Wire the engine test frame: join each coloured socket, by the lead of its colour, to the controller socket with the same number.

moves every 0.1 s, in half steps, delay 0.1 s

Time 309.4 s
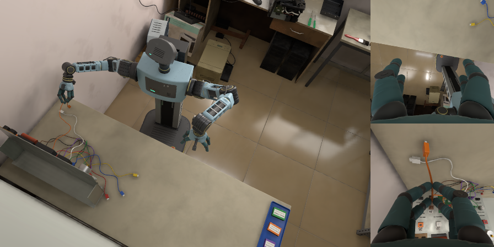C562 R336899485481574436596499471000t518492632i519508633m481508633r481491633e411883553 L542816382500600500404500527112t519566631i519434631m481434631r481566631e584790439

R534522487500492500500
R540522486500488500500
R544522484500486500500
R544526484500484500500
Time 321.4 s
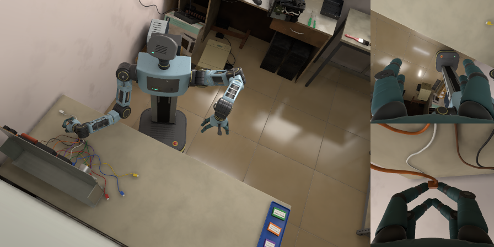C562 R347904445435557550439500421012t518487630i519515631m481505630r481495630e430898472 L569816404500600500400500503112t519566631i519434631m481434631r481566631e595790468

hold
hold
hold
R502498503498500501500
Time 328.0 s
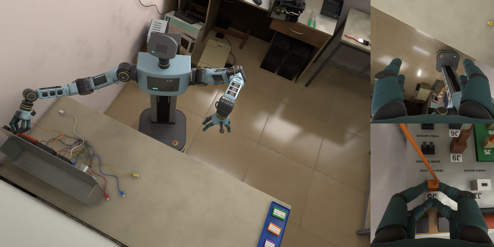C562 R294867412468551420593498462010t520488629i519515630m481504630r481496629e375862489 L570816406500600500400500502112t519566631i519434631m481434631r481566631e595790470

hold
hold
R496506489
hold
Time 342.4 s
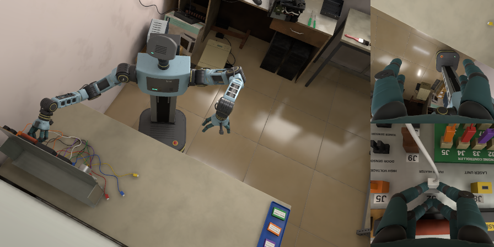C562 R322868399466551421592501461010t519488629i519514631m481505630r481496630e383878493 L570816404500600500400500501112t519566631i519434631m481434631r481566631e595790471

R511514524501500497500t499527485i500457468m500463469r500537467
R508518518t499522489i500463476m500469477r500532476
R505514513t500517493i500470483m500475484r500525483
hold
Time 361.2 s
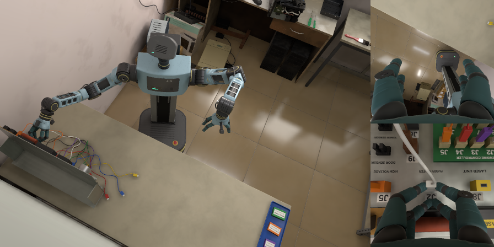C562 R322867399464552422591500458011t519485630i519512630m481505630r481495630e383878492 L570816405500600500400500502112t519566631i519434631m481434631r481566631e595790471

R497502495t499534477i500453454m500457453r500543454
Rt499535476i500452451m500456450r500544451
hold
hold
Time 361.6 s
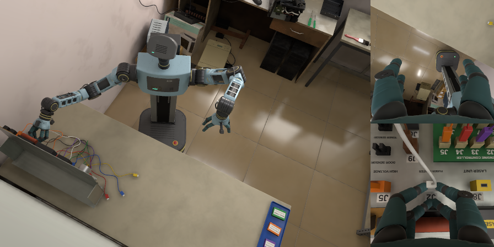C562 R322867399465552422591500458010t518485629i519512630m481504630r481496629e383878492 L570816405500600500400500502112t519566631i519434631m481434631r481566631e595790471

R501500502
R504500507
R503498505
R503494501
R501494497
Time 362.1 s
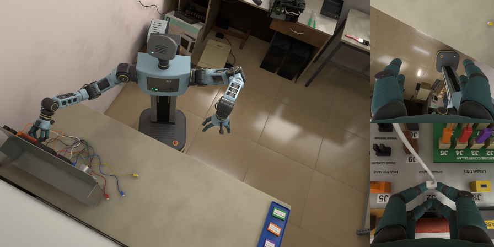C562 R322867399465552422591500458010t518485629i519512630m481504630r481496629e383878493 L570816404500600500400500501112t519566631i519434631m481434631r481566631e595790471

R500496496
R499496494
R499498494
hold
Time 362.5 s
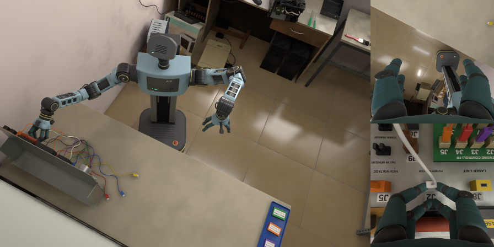C562 R322867399465552422591500458010t518485629i519512630m481504630r481496629e383878493 L570816405500600500400500501112t519566631i519434631m481434631r481566631e595790471

R497500495
hold
hold
hold
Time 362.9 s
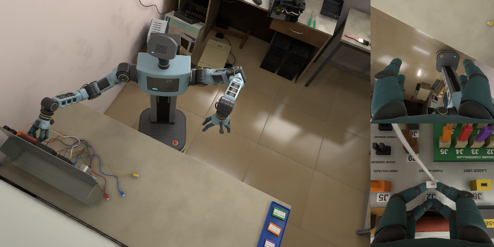C562 R322867399465552422591500458010t518485629i519512630m481504630r481496629e383877492 L570816405500600500400500501112t519566631i519434631m481434631r481566631e595790471

R501500502
R505500509
R507500505
R507500501
R504498495
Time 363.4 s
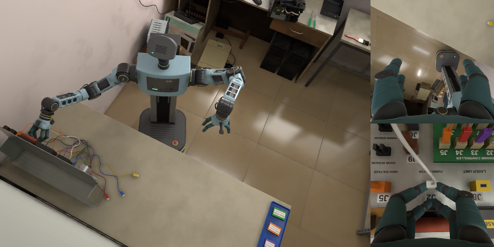C562 R323867399465552422591500458010t518485629i519512630m481504630r481496629e383878493 L570816404500600500400500501112t519566631i519434631m481434631r481566631e595790471

R502500495
R501500493
R501500493
R500500491
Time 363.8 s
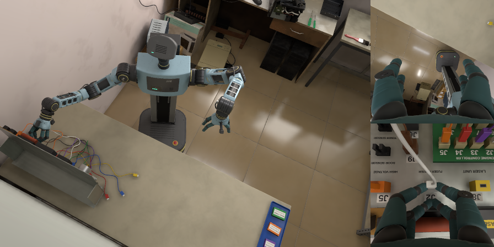C562 R323867399464552422591500458010t518485629i519512630m481504630r481496629e383878493 L570816405500600500400500501112t519566631i519434631m481434631r481566631e595790471

hold
hold
hold
R503500501
R506500506t501534477i500452450
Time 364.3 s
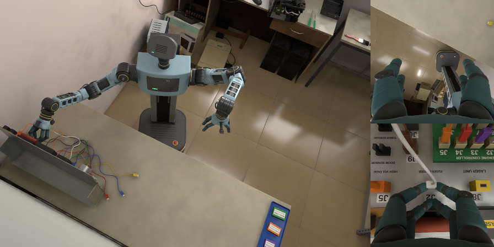C562 R323867399464552422591500458010t518485629i519512630m481504630r481496629e383878493 L570816405500600500400500502112t519566631i519434631m481434631r481566631e595790470

R503500505
R499498503
R497498499
R497498495
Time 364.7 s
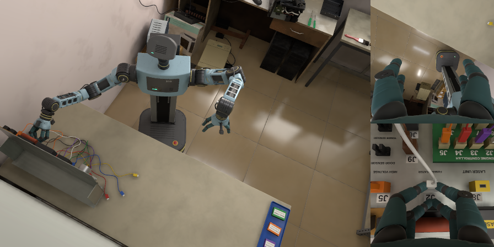C562 R323867399464552422591500458010t520485629i519512630m481504630r481496629e383878493 L570816405500600500400500501112t519566631i519434631m481434631r481566631e595790471

R497500495
R497500495
R497502495
R497500495
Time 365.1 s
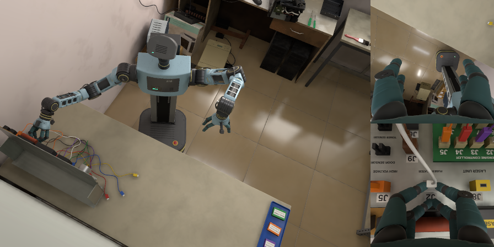C562 R323867399465552422591500458010t520485629i519512630m481504630r481496629e383878493 L570816405500600500400500501112t519566631i519434631m481434631r481566631e595790471

hold
R497502495
hold
hold
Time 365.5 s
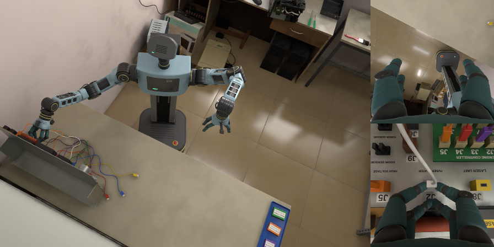C562 R322867399465552422591500458010t520485629i519512630m481504630r481496629e383878493 L570816405500600500400500501112t519566631i519434631m481434631r481566631e595790470

R494504490498498501500
R491506484497498502500t498534478i500452449
R488506479
R486508476495498503500
R486508476t500535476i500452452
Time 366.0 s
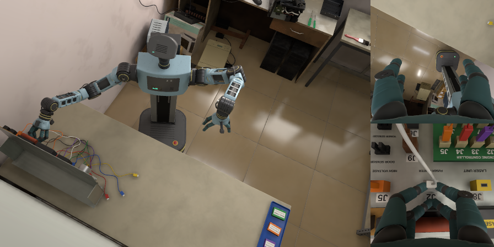C562 R322867399465551422591500459010t519485629i519512630m481504630r481496629e383877492 L570816406500600500400500502112t519566631i519434631m481434631r481566631e595790470

R488510479497498502500
R493506483
hold
hold
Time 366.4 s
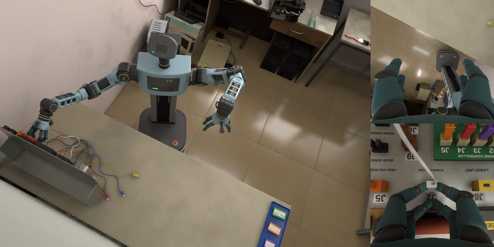C562 R321867397466551421592500460010t519486629i519512630m481504630r481496629e383877491 L571815406500600500400500502112t519566631i519434631m481434631r481566631e595790471

hold
R496504493500502500500t499525487i500462473m500465472r500534472
R499502498502504499500t500506498i500490496m500490495r500510495
R501500502t500499500i500502500m500502500r500499500
R502500503t500497500i500503500m500503500r500497500
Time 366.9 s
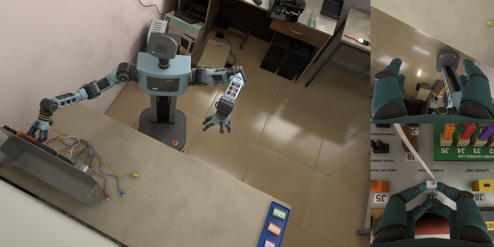C562 R321867397465552422591500459013t519485629i519513630m481505630r481494630e382876492 L570816405500600500400500501112t519566631i519434631m481434631r481566631e595790471

R503500505i500503500r500497500
Rt500499500
Ri500501500m500501500
R504494507
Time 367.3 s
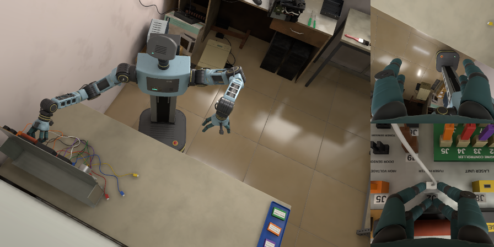C562 R321867398465552422591500459018t519482629i519516631m481508630r481491630e383877492 L570816404500600500400500501112t519566631i519434631m481434631r481566631e595790471

R512494521i500501500m500509500r500492500
R523492540498498501500t500495501i500507500m500514500r500486500
R540488574492494502500t500494502i500508501m500514501r500486501
R554486603487490505500m500510501e551564554
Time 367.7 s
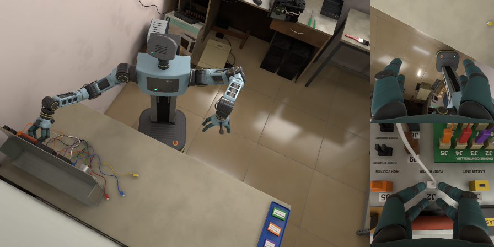C562 R323867402465551422591500459024t519479630i519520631m481517630r481482630e383879494 L570816405500600500400500501112t519566631i519434631m481434631r481566631e595790471

R566486628481484506500i500504500r500495501e570576564
R577490636477480508500t499499500
R601504613483476507500
R625518574493474504500t500499500
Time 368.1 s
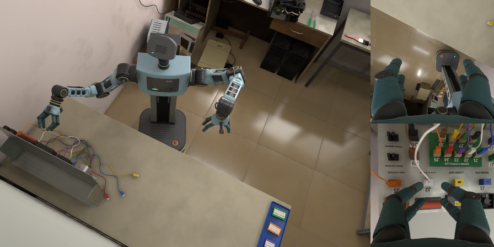C562 R334864422471540413595499467033t519476631i519525631m481524631r481476631e394890504 L570816405500600500400500501112t519566631i519434631m481434631r481566631e595790471

R642534523503474501500
R648542481509474500500e565532525
R647548451512472500500e553524512
R645548436512472500500e540518502
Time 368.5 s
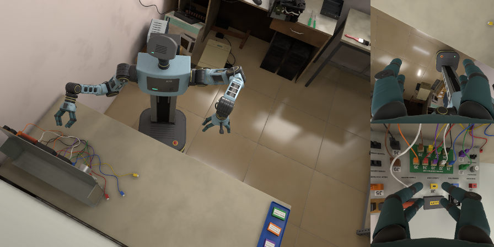C562 R357870426482541411598501481034t519475631i519525631m481525631r481476631e407899513 L570816405500600500400500501112t519566631i519434631m481434631r481566631e595790471

R642550431513472499500e531514498
R643550428513474499500
R643550428513474499500
R643550428511474499500e517508481
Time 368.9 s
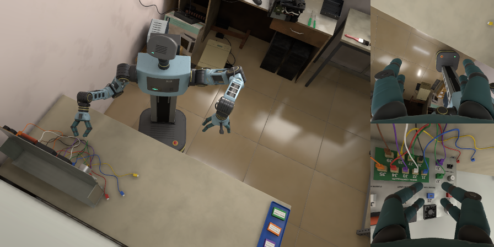C562 R382879415495548412600502495034t519475631i519525631m481525631r481476631e414901513 L570816405500600500400500501112t519566631i519434631m481434631r481566631e595790471

R643550428511474499500e514510472
R642548426511474499500e512510461
R642548426512474500500e512508452
R640548427512474500500e514506444
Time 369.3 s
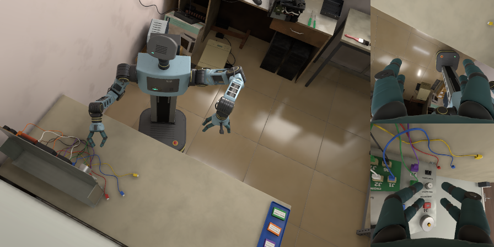C562 R406887402507553416600502509034t519475631i519525631m481525631r481476631e417903510 L570816405500600500400500501112t519566631i519434631m481434631r481566631e595790471

R642550426513474499500e516504436
R638550424513472499500e519502425
R624548407512472500500e518496407
R604544388510470501500e517488387
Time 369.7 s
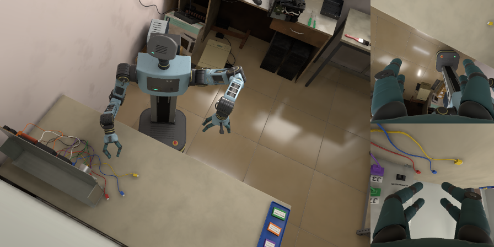C562 R429896390519560422597500524034t519475631i519525631m481525631r481476631e420904500 L570816405500600500400500501112t519566631i519434631m481434631r481566631e595790471

R567536366508470502500e506472368
R533528351508472502500e500454358
R504520344505474502500e496436355
R489516350504476502500e498422363
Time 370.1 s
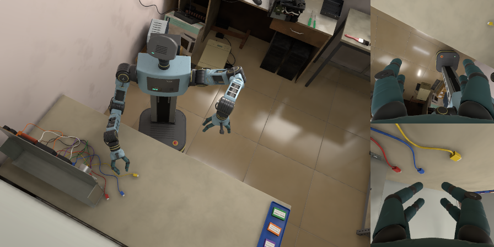C562 R441903367530564430592500539034t519475631i519525631m481525631r481476631e422900479 L570816405500600500400500501112t519566631i519434631m481434631r481566631e595790471

R483510376501482502500
R485506409501486502500
R491500448
hold
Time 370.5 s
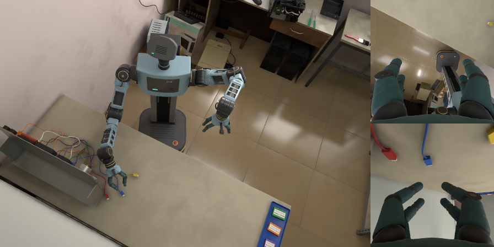C562 R440905347538565435587499550034t519475631i519525631m481525631r481476631e422888459 L570816404500600500400500501112t519566631i519434631m481434631r481566631e596790471

R499498494
hold
hold
hold
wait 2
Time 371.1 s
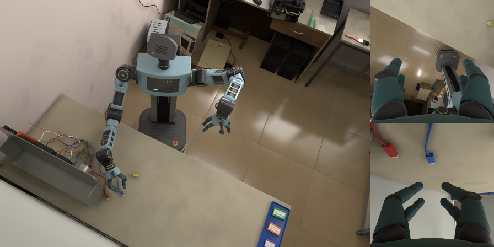C562 R439905345538565435587500550034t519475631i519525631m481525631r481476631e422886456 L570816405500600500400500501112t519566631i519434631m481434631r481566631e596790471

R498498504
hold
R497498502
hold
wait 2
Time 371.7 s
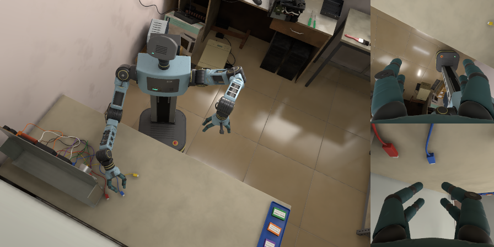C562 R439905345538565435587500550034t519475631i519525631m481525631r481476631e422886456 L570816405500600500400500501112t519566631i519434631m481434631r481566631e596790471

R500514500496498498500
R501534497494494497500
R502558492490492494500
R503572489487490493500
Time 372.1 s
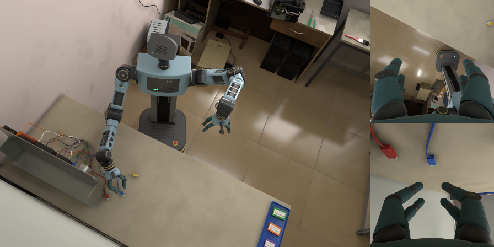C562 R439908345540564434586500552034t519475631i519525631m481525631r481476631e422886456 L570816405500600500400500501112t519566631i519434631m481434631r481566631e596790471

R505574488487490493500
R506568490t500505500i500495500m500495500r500505500
R504554491495496498500
R505540493497498499500t500505500m500495500r500505500
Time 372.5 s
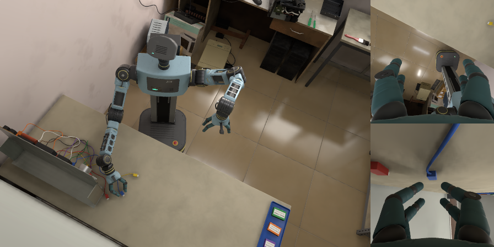C562 R440920342546558433583500556029t519478631i519523631m481523631r481478631e424886456 L570816405500600500400500501112t519566631i519434631m481434631r481566631e596790471

R504522495t500505500i500495500m500495500r500505500
Rt500505500i500495500m500495500r500505500
Rt500505500m500495500r500505500
Rt500505500i500495500m500495500r500505500
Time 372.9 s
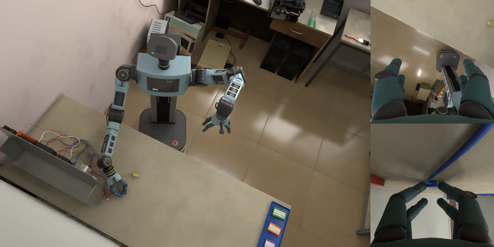C562 R441924341546557432582500557019t519483631i519518631m481517631r481484631e425884454 L570816405500600500400500501112t519566631i519434631m481434631r481566631e596790471

Rt500505500i500495500m500495500r500505500
Rt500500499i500500499m500495500r500505500
R499500503t500499500m500495500r500505500
Rm500495500r500505500
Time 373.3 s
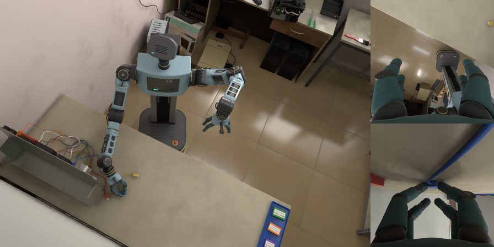C562 R441924341546557432582500557016t519485631i519517631m481511631r481489631e425884454 L570816405500600500400500501112t519566631i519434631m481434631r481566631e596790471

Rm500495500r500505500
R499498503t500501499m500499499r500501499
Rt500516493i500477490m500478487r500522487
Rt500530482i500458472m500461467r500539467
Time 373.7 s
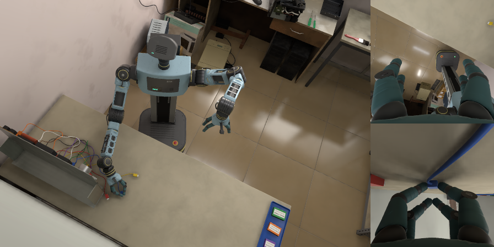C562 R441924341546557432582500557016t518486631i519518630m481507631r481493631e425885454 L570816405500600500400500501112t519566631i519434631m481434631r481566631e596790471

Rt500532478i500454463m500458459r500542458
R499494503t500526484i500459471m500463468r500537468
R498488505t500520490i500465479m500470477r500531477
R498478508t500515493i500472485m500476484r500525484
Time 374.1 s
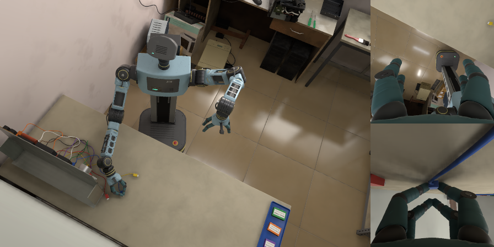C562 R441924341546557432582500557011t518489629i519516630m481505629r481495630e425885454 L570816405500600500400500501112t519566631i519434631m481434631r481566631e596790471

R495464512
R493450513
R493448511
R493456511
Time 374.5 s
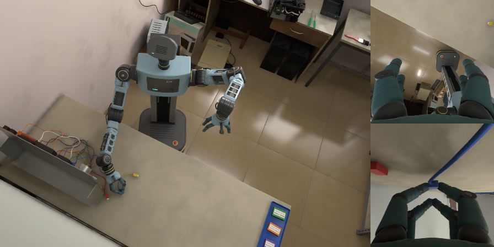C562 R440918343546557432583500557012t518488629i519516630m481505630r481495630e424886456 L570816405500600500400500501112t519566631i519434631m481434631r481566631e596790471

R496472509
R498486505
hold
hold
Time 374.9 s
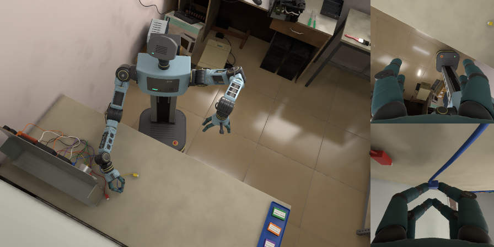C562 R439914344546557432582500557012t518488629i519516630m481505630r481495630e422887457 L570816405500600500400500501112t519566631i519434631m481434631r481566631e596790471

hold
R507492521499508498500
R518484547496516498500e513548555
R531472583494530497500e525576596
R541460613492540498500t500519491i500466480m500470479r500530478e541584621
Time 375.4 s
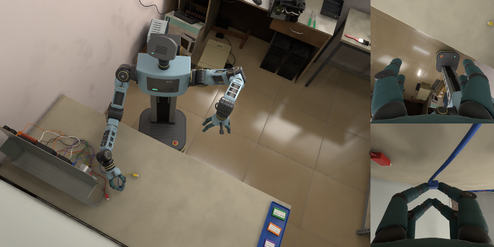C562 R441912348543557429585500552012t518488629i519516630m481505630r481495630e422890461 L570816404500600500400500501112t519566631i519434631m481434631r481566631e596790471

R538438628491550496500t500523487i500462474m500466473r500534472e558576630
R527416629488556495500t500526484i500458468m500462467r500538466e575558621
R503392615488560495500t501529481i500455463m500460461r500541460e582538592
R484378598486560496500t501532478i500452457m500457455r500543454e578520557
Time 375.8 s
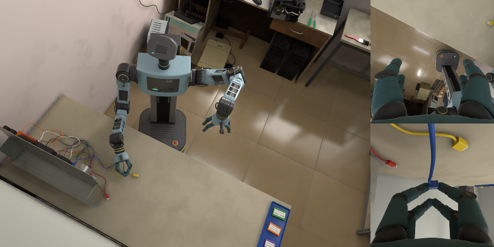C562 R446902368522552417597501526011t518489629i519516630m481505629r481495630e430903482 L570816405500600500400500501112t519566631i519434631m481434631r481566631e596790471

R467370580487558498500t500533476i500451453m500456451r500544450e567506522
R461374566489552497500t499533477r500544451e557496495
R465394552492542498500e544492480
R472420536493532499500
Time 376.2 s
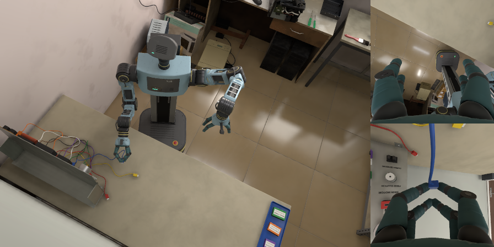C562 R440880381495546411600500494011t518489629i519516630m481504629r481496630e442905489 L570816405500600500400500501112t519566631i519434631m481434631r481566631e595790471

R485452522
hold
hold
R497498502500502500500t501531479i500452456m500458455r500543454
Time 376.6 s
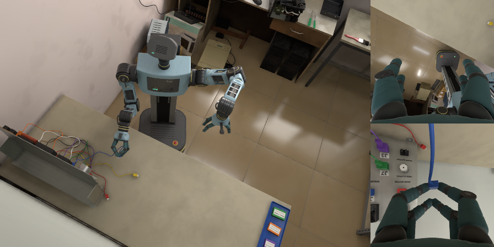C562 R438873385485544411599500484011t518489629i519516630m481504629r481496630e446904486 L570816405500600500400500501112t519566631i519434631m481434631r481566631e595790471

R498498501t501526485i500456465m500461465r500539464
Rt501522489i500461473m500467473r500534472
Rt500516493i500468481m500473481r500528481
Rt500514494i500471484m500476484r500525484 B500499496
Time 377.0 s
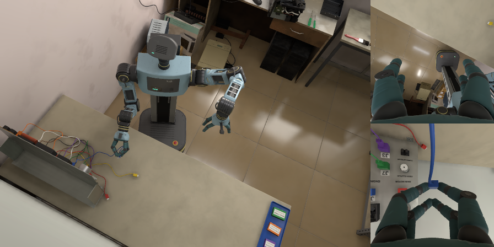C562 R438872384485544411599500483011t519488629i519516630m481505629r481495630e446904486 L570816405500600500400500501112t519566631i519434631m481434631r481566631e595790471

B500494484
B501488466
B501481449
B501478439
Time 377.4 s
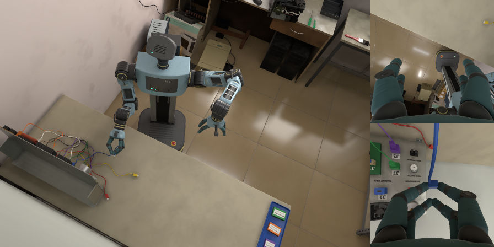C562 R427872389479544412597500477012t519488630i519516630m481505629r481495630e442904488 L561816400499600500400499508112t519566631i519434631m481434631r481566631e591790466

B501477438
B501480444
B501485457
B500491475
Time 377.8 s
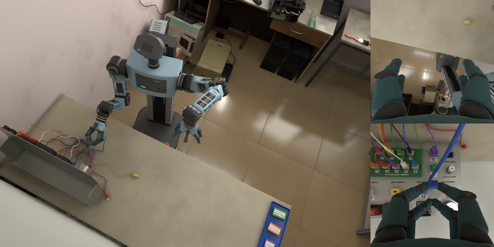C562 R395873403465544417592500461012t519488630i519516630m481505629r481495630e429904498 L529816391500600500403500525112t519566631i519434631m481434631r481566631e571790451

hold
hold
hold
hold
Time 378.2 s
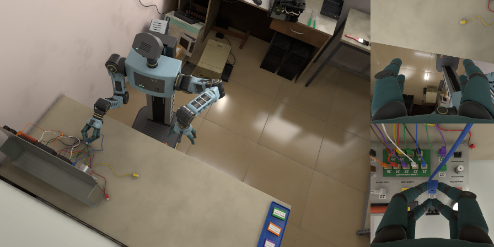C562 R391872406462544418591500458012t519488630i519516630m481505629r481495630e425904501 L525816391500600500404500527112t519566631i519434631m481434631r481566631e566790448

hold
hold
hold
hold
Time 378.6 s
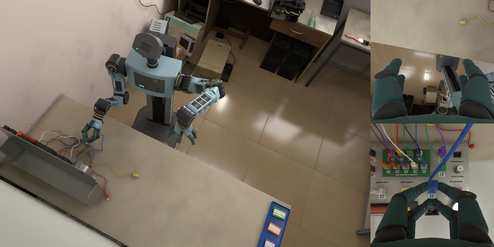C562 R391872405462544418591500458012t519488630i519516630m481505629r481495630e426904501 L525816391500600500404500527112t519566631i519434631m481434631r481566631e566790448

R489496481503500498500
R475492456507500496500
R457488423510500494500
R445486403515500494500t499517492i501468481m500473481r500528480
R445488398513500495500t499521489i501464476m500468476r500532475
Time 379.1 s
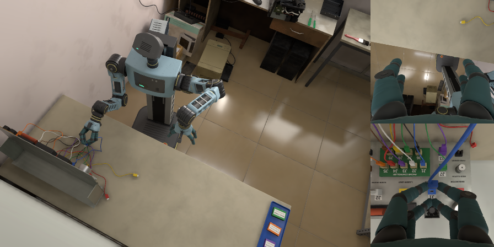C562 R388872399463547420591500458012t519488630i519516630m481505629r481495630e423901493 L525816391500600500404500527112t519566631i519434631m481434631r481566631e566790448

R450492407t500525486i501460470m500464470r500536469e468448419
R459496427503500498500t500528483i500456464m500461464r500540463
R468500444t500531480i500454459m500458458r500542457
R480500465t500534476i500452452m500456451r500544450
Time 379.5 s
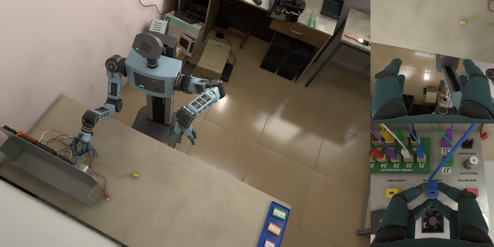C562 R380871382464553423591500458011t518488630i519515630m481505629r481495630e417893479 L525816390500600500404500527112t519566631i519434631m481434631r481566631e566790448

Rr500544451
Rt500533477
Rt500529481i500455460m500460460r500541459
Rt500525486i500459469m500464469r500537468
